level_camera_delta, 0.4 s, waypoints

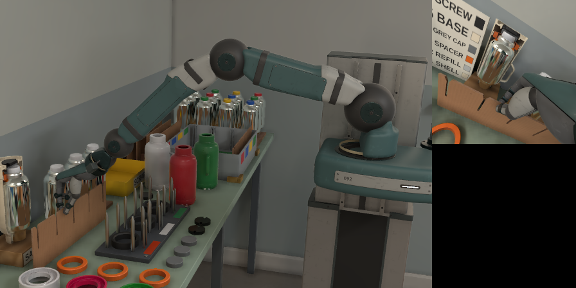R -378 583 1376, -18 97 -17, -90 -10 43, 0, tips 15 41 123, 16 53 125, 6 44 71. Base. Camera 689, 1 27 96, 100 -4 0

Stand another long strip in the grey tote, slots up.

R516411497500500500500t504529484i506470483m500500495 B500500500
